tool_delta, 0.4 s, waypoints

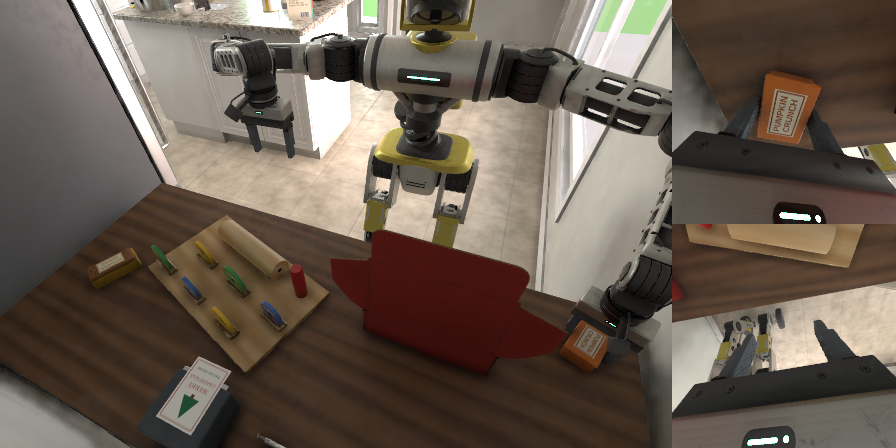R -176 465 720, 0 100 0, -93 0 37, 80. L 457 689 325, 0 100 1, -68 0 73, 66. Base. Camera 1519, -4 71 70, 100 6 0

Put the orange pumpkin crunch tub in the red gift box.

R501499500500501500500 L500499504500500500495 B500500500
